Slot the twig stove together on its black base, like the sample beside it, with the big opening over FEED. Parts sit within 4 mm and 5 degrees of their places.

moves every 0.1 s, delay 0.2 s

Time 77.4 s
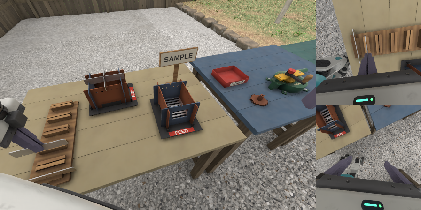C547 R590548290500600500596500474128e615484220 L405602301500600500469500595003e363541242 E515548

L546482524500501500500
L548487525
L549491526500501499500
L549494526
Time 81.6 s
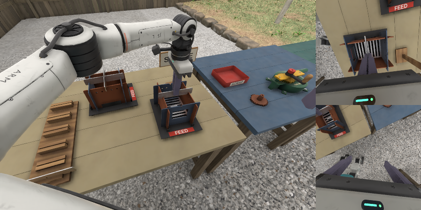C547 R590548290500600500596500474128e614484220 L519602361500600499476501597022e458531317 E515548

L500500499
L500499500
L500495500
L499488499
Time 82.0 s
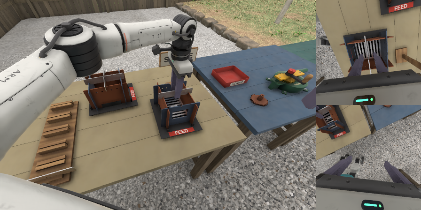C547 R590548290500600500596500474128e615484219 L519602361500600499476501597040e458531317 E515548

L495479498
L487474495
L472482488500499499500
L457493482500499498500e439490504
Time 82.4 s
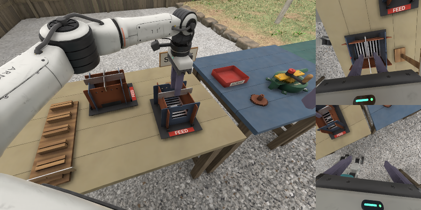C547 R590548290500600500596500474128e614484219 L518595360500600500476500597040e454527318 E515548

L450499479500499498500
L450501477500499498500
L451501476500500498500
L451500476500500498500
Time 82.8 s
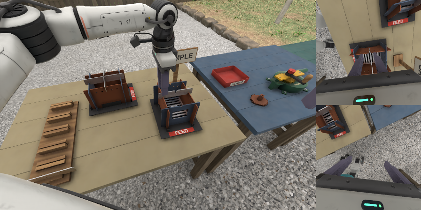C547 R590548290500600500596500474128e615484219 L500592353503600501475500597040e427524318 E515548

L451500475499499498500
L452501474499499498500
L452501473
L452501472500499499500
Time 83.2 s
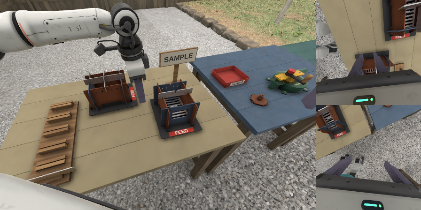C547 R590548290500600500596500474128e615484219 L478592342507600502474500597040e402525309 E515548

L453500472500499498500
L454500471
L454501471500500499500
L454501470500500498500
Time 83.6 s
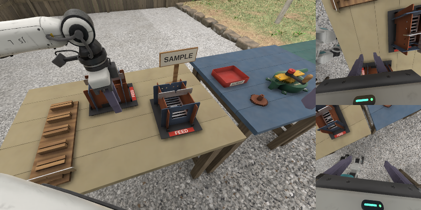C547 R590548290500600500596500474128e615484219 L458592330510599503473499596040e381529293 E515548

L455500469500499498500
L456500468
L457500468499499499500
L457500467499499498500e486516435
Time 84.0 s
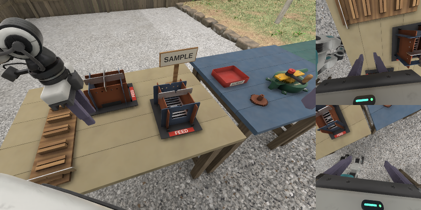C547 R590548290500600500596500474128e615484220 L438592317513599505472499596040e367534268 E515548

L457502466500500498500e492521431
L458503466500500499500
L459506466500499499500
L460511466500499499500
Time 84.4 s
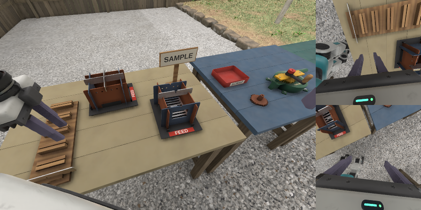C547 R590548290500600500596500474128e615484220 L419593302516599505471499596040e363542238 E515548

L462519467500499499500e518514439
L465526469500499499500e522514447
L473534475e520509460
L481539482500500500500e517507472
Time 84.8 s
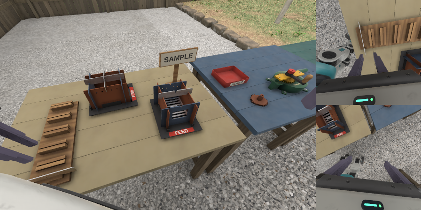C547 R590548290500600500596500474128e615484220 L402599288519598507470499595040e370548210 E515548

L489538489e510501484
L495533495e501487495
L498523498e497485501
L499513500e497489502
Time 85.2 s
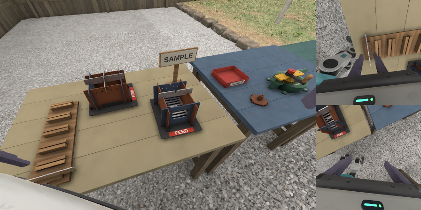C547 R590548290500600500596500474128e615484220 L395615281520598507470500595040e375548202 E515548

L500506500500500500500
L500502500
hold
hold
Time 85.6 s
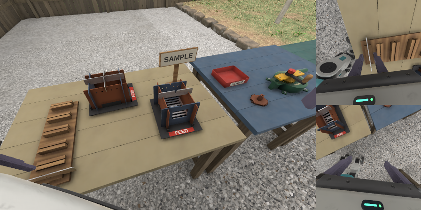C547 R590548290500600500596500474128e615484219 L395620281520598506470500595040e374545202 E515548

L500506501e497492503
L499513501e495487505
L499518500e494485508
L500520501e493486511
